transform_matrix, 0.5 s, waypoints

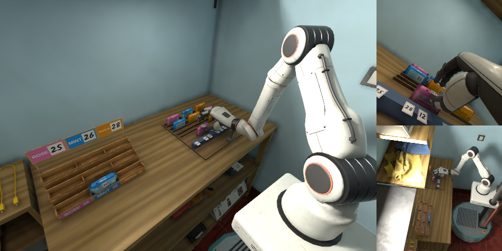R 676 -112 906, 67 11 -73, 72 12 68, 36, tips 21 38 177, 33 95 178, 8 95 178, -14 57 94, -30 55 85. Base. Camera 56 459 1493, 65 -48 -59, -57 -82 4
matrix: -0.165 0.722 0.672 0.676 0.986 0.123 0.109 -0.112 -0.004 0.680 -0.733 0.906; gripper: 0.036; thumb: 0.021 0.038 0.177; index: 0.033 0.095 0.178; middle: 0.008 0.095 0.178; ring: -0.014 0.057 0.094; little: -0.030 0.055 0.085
base: 0.000 0.000 0.000

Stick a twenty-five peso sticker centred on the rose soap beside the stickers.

matrix: -0.171 0.933 0.315 0.682 0.985 0.165 0.049 -0.110 -0.006 0.319 -0.948 0.882; ring: -0.014 0.057 0.093
